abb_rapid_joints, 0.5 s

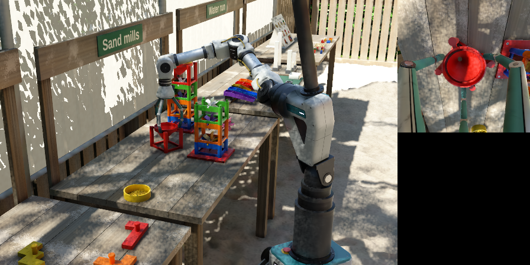R joints 42 114 -44 89 -68 76 58, 395 -645 104, 0 0 -100, -24 97 0, 110, tips 0 -60 199, 53 30 199, -54 31 200. Torso joints 172. Base. Camera 1251 1479 903, -41 -85 -34, -90 44 0
MoveAbsJ [41.5,114.2,-44.5,88.5,-67.9,76.4,57.7], vmax, fine, tool0;
g_MoveTo 109.7;
Set_thumb [0.0,-60.5,199.3];
Set_index [52.7,30.2,199.4];
Set_middle [-54.0,31.3,199.6];
Set_torso [172.4];
Set_base [0.0,0.0,0.0];

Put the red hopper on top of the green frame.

MoveAbsJ [41.0,117.8,-34.6,85.4,-65.3,87.2,56.4], vmax, fine, tool0;
g_MoveTo 92.0;
Set_thumb [0.0,-36.6,197.4];
Set_index [22.8,12.8,196.5];
Set_middle [-23.8,13.4,196.6];
Set_base [0.0,-0.1,0.0];
